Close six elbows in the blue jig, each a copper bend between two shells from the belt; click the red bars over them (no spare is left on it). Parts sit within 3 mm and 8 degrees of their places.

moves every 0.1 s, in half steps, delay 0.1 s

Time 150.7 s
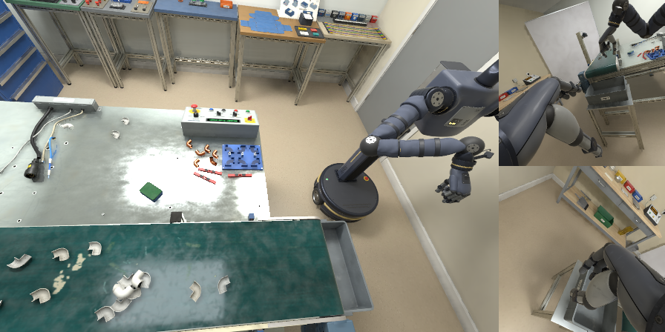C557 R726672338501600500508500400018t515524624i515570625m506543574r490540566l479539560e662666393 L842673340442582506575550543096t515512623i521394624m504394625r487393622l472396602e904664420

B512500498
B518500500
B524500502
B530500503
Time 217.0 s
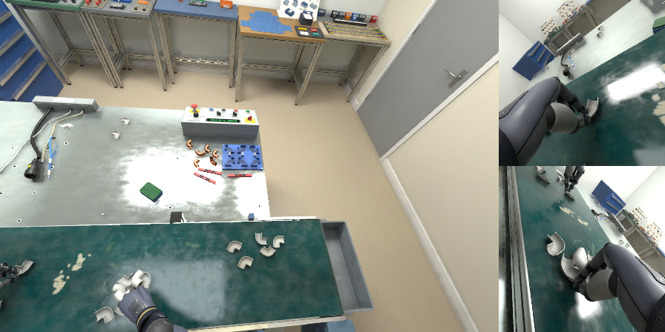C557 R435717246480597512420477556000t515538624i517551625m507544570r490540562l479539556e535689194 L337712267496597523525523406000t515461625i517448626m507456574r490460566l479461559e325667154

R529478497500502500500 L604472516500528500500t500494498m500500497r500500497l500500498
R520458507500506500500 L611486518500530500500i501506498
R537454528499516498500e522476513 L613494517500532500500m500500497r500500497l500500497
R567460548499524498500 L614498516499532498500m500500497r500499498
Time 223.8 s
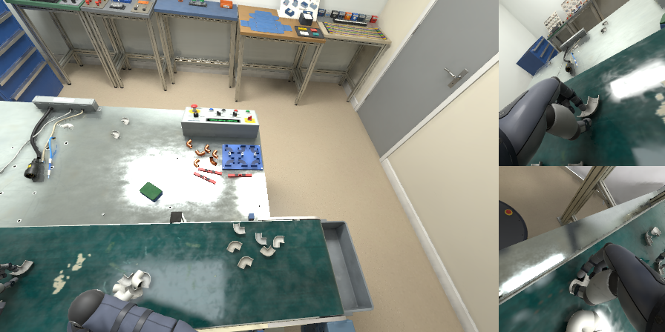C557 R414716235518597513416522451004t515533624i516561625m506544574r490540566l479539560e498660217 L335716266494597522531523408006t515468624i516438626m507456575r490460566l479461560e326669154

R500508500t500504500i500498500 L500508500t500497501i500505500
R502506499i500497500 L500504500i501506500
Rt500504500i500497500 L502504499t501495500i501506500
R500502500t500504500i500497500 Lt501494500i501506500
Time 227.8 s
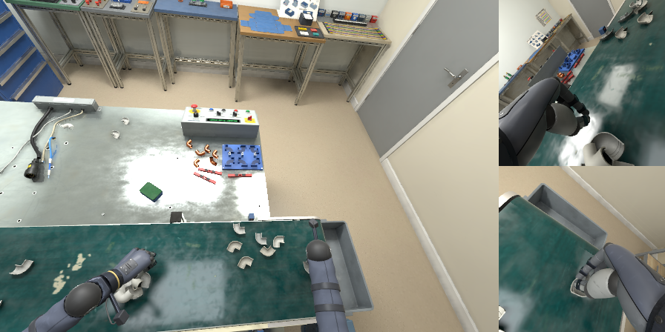C557 R587711279477597498597523497000t515542625i516554625m507544568r490541561l478540555e565649200 L442712275514597517442522422000t514461624i518450625m507456569r490459561l479460555e364681193

R498500501
hold
L498498501
R497506503 L488494498500496500500t501498499i500496501m500500501r499500501l500500501
R493514505 L473486498500492500500t500504500i499490502m500500504r500501503l500501502
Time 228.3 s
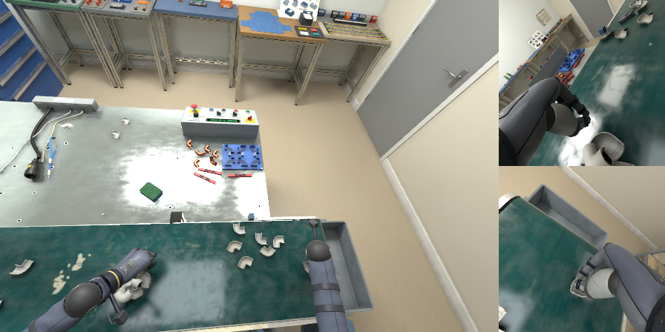C557 R587712279477597499597523497000t515542625i516554625m507544568r490541561l478540555e565649200 L442712275514597517442522422000t514462624i518451625m507456569r490459561l479460555e364681193

R493518505 L448476495500486500500t500507500i498484502m500500505r500501505l500501504
R498516501 L423468492499480498500t500507500i498487501r500501503l501501503
R499512498 L401472490499474498500t500504500r500500502
R499510498t501503499i501497499 L386480490500470500500i500497498
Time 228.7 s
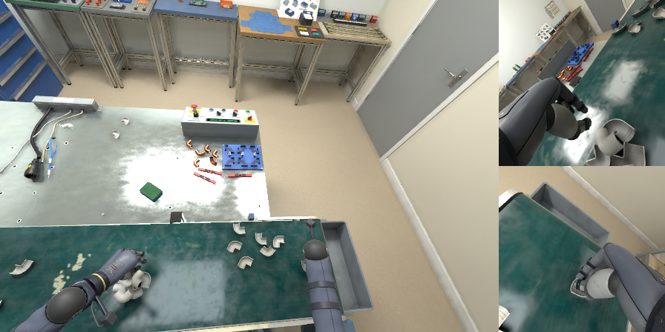C557 R586715280477597499597523497000t515542625i516554625m507544568r490541561l478540555e563650201 L431707274513597519451523416005t514468624i516440628m507456573r490460565l479461559e357680189

R500506500t500501500i500499500 L381488490498470501500t501499500i500499499
R500504500t500499500i500501500 L380494490498470501500e439480451
Rt500498500i500502500 L380498490500470500500t500499500i499500500e442478448
R500496500500498500500t500497500i500503500 L379500488500470500500e449480447
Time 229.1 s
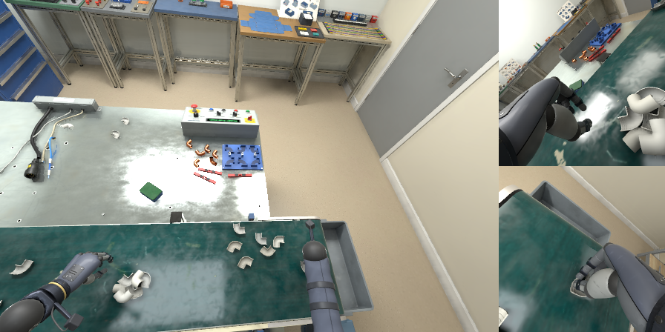C557 R586717280477597499597523497000t515541625i516555626m507544568r490541561l478540555e563651201 L405704272509597521472522407007t515469624i516438626m507456574r490460566l479461559e344677178

R499474503501494502500t500496500i499504500 L379500488498468501500t500499500e454478450
R496454506501484508500t500494500i499504500m500500502r500500502l500500502 L380500490500468500500
R489450515505462517500t500495500l501499502e523474487 L380500490501470502500
R481456527510442524500m500500502r500499503l501499503e519478488 L379502488501470502500
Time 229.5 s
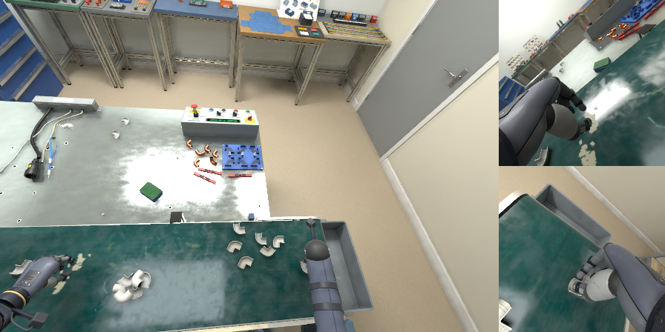C557 R585712280475597498597525503000t515536625i516559626m507544569r490541562l478540556e564649200 L378704270504597522495522403006t515468624i515438626m507456574r490460566l479461559e333672167

R472466537515430520500m500500502r500500502l500500502e511488491 L380504490500468500500
R464476545520428511500m500500502r500500502l500500502 L382508491498470501500
R457488550522428500500m500500502 L393514491498474501500
R455498548524428490500m500500502r500500501 L411516493500476500500
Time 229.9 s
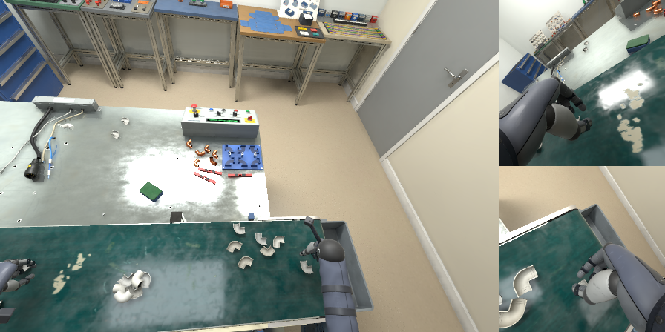C557 R579704288464593491579535551004t515533625i515561626m507544572r490540565l478539559e567646199 L351705267498598522517522404005t515468624i515438626m507456574r490460566l479461559e326667158

R455508548524430480500 L438514495500482500500
R456514546524436473500 L462508496500490500500
R458518541518442471500 L482504499501496502500
R466516533517452472500
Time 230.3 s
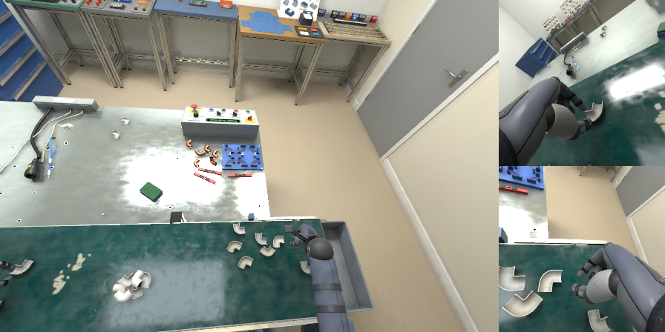C557 R570705298482598493544514589004t515533625i515561626m507544574r490540566l478539559e565649200 L336707266496598522530522407005t515468624i515438626m507456574r490460566l479461559e325665155

R475514523513466478500
R486508514507480486500
R494502507 L502498499
R498500501502498499500
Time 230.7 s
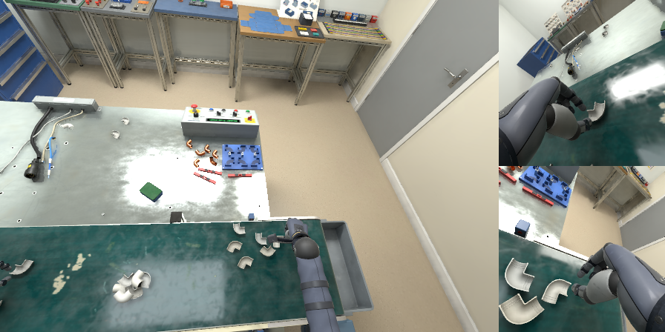C557 R565708304500600499519501598004t515533625i515561626m507544574r490540566l478539560e563651201 L335708266495597522530522407005t515468624i515438626m507456574r490460566l479461559e325665154

hold
hold
R502504499 L501504502500496500500
R502512499 L501512502500494500500
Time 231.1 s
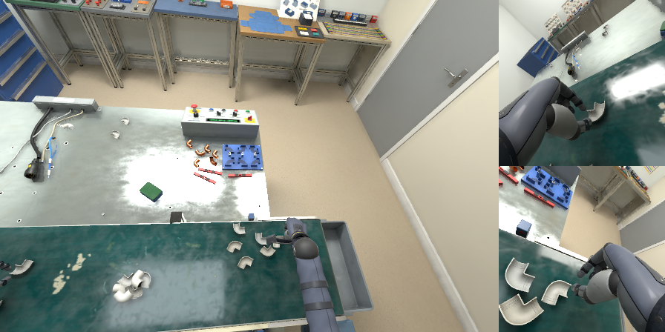C557 R565708304501600500518500598004t515533625i515561626m507544574r490540566l478539560e563652201 L335708266495597522530522407005t515468624i515438626m507456574r490460566l479461559e325665154

R499528498 L501526502500496500500
R499540498 L500540500
R500534500 L502536499
R500522500501502502500 L500524500
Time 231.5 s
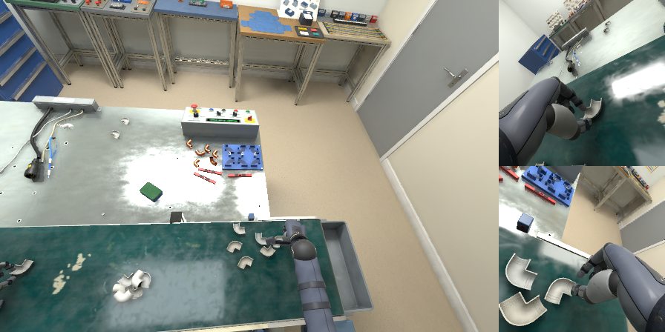C557 R565713304500600500518500598004t515533625i515561626m507544574r490540566l478539560e562654201 L335713266494597522533522408005t515468624i515438626m507456574r490460566l479461559e326669155

R500516500 L499516498
R500510500500500500500t501506500i501495500 L499510498t500498500i501504500
R500504500i501494500 L500506500t500497500
R500504500t500506500i501494500e501494502 Li501505500
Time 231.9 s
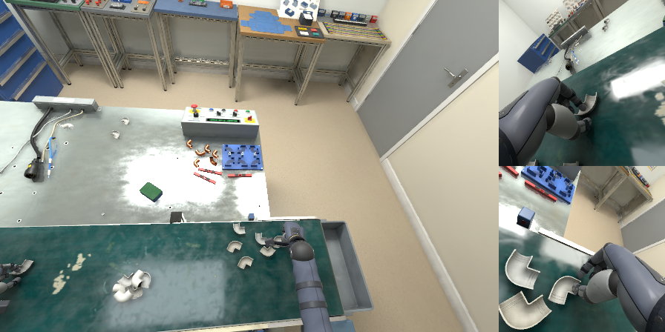C557 R565717304500600500519500598003t515534625i516560626m507544574r490540566l478539560e560656201 L335717266494597522533522408005t515467624i515439626m507456574r490460566l479461559e327670155

Rt500506500i501494500 Lt500497501i500505500
Rt500504499i500497499 Li500505500
Rt500504498i500496498m500500498r500500498l501500498 Lt500496500i501505499
R500500500m500500497r500500497 L501498502t500495500
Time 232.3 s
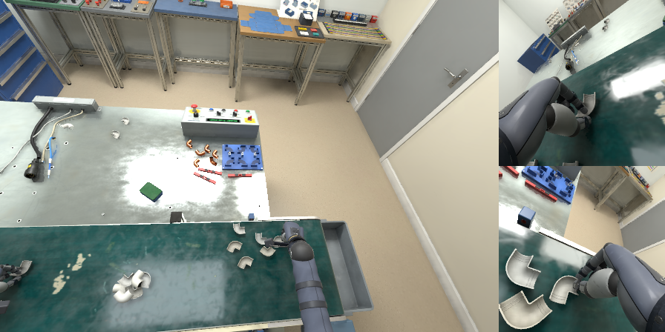C557 R565717304500600500519500598000t515540625i517554626m507544574r490540566l478539560e560655202 L335717266494597522533522408000t515464625i516445626m507456574r490460566l479461559e327670155

R500484500m500500497r500500497l501500497 L503480501t500495500i500503500
R503466497500498500500m500500497r500501497 L512460502500504500500t500499499i500501500e491478504
R515450483500492500500t500504499l500501498 L543452506500516500500t500495498i500505499m500500499r500500498l500499499e494480511
R530448466500486500500 L580456511500526500500i501506498m500500497r500500497l500500498e502494521
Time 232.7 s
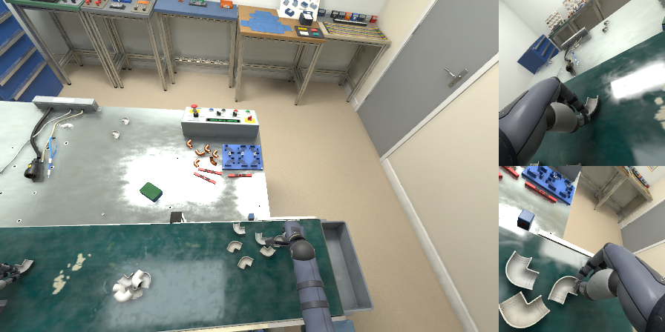C557 R565714304500600500518500598000t515540624i516553625m507544570r490540562l479539556e562653201 L337713267495597522532522408000t515460625i517448626m507456574r490460566l479461559e326668155

R539476456500482500500 L605472514500530500500l500500497e512508530
R540510454500482500500 L613486517500532500500m500500497r500500497
R530522466499488503500 L615494518500534500500m500500497l500499498
R516518481499492503500 L613498519500534500500r500499498
